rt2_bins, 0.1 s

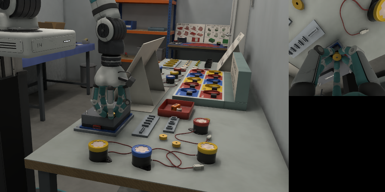R 452 -115 871, 0 0 -100, -100 -1 0, 30, tips 0 -23 147, 22 -8 146, 14 18 146, -14 18 146, -22 -6 147. Base. Camera 758 -904 1168, -24 93 -28, 97 26 4

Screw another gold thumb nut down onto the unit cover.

0 129 128 131 128 128 128 205 128 128 128 128 128 128 128 128 128 128 128 128 128 128 128 128 128 128
